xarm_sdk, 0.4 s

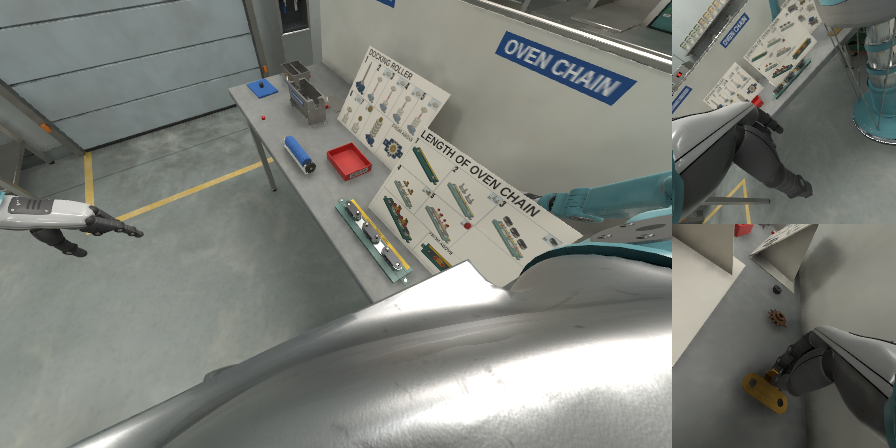R 257 -682 33, 0 0 -100, 98 -19 0, 0, tips 15 39 124, 23 53 126, 6 53 125. L 468 306 243, 0 0 -100, -3 100 0, 59, tips 15 4 124, 15 -97 125, 6 -44 74. Base. Camera 98 -28 642, 49 -21 -85, -40 -92 0
right.set_servo_cartesian([257.0, -681.8, 33.3, -179.8, 0.2, 79.0])
right.set_gripper_position(0)
right.move_thumb(14.7, 39.2, 123.9)
right.move_index(23.4, 52.7, 125.7)
right.move_middle(5.5, 53.5, 124.6)
left.set_servo_cartesian([467.9, 306.5, 243.4, 180.0, 0.0, -178.1])
left.set_gripper_position(523)
left.move_thumb(14.5, 3.7, 124.3)
left.move_index(14.6, -97.1, 125.4)
left.move_middle(6.2, -43.5, 74.0)
base.move(0.0, 0.0, 0.0)

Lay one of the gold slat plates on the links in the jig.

right.set_servo_cartesian([273.6, -684.2, 60.1, -180.3, 0.3, 67.0])
right.move_thumb(17.6, 56.9, 117.1)
right.move_index(21.2, 43.4, 122.1)
right.move_middle(5.2, 45.5, 120.8)
left.set_servo_cartesian([467.8, 306.8, 243.4, 180.0, 0.0, -178.0])
left.set_gripper_position(524)
left.move_thumb(14.6, 3.7, 124.4)
left.move_index(14.7, -96.2, 125.5)
left.move_middle(6.3, -43.6, 73.5)
base.move(0.1, 0.1, 0.0)
